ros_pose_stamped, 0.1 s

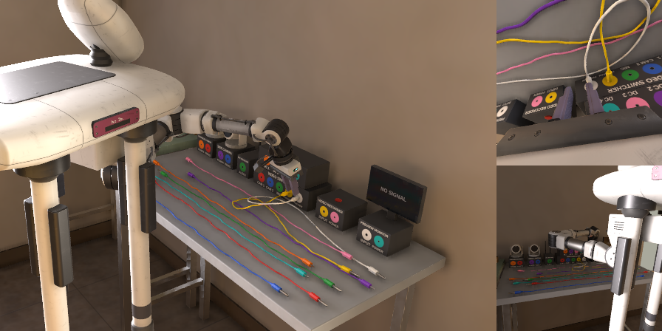R 706 -282 940, 34 -17 -93, 45 89 0, 26. Base. Camera -817 -965 1729, 80 45 -40, 51 -86 6
pose: {position: {x: 0.7061, y: -0.2816, z: 0.9396}, orientation: {x: 0.225, y: 0.955, z: -0.042, w: 0.188}}
gripper: {position: 0.0255}
base: {forward: 0.0000, left: 0.0000, turn_left: 0.000}

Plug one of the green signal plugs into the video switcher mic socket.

pose: {position: {x: 0.6590, y: -0.3071, z: 0.9496}, orientation: {x: 0.313, y: 0.930, z: -0.062, w: 0.182}}
base: {forward: 0.0002, left: -0.0001, turn_left: 0.000}
